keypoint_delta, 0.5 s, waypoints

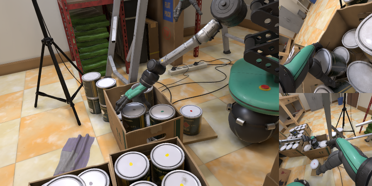R 227 249 1137, 4 65 -76, -100 8 2, 96, tips 15 -12 123, 21 106 124, 4 106 125, -13 107 122, -28 104 102. L -65 567 788, 0 98 -19, 100 1 2, 96, tips 16 24 116, 21 -124 112, 4 -119 117, -11 -121 112, -28 -114 95. Camera 791, -4 52 86, 100 8 0

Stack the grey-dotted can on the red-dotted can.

R500500500 L504498473486509569492501521t500501500i500506504m499500500r499501501l499499498
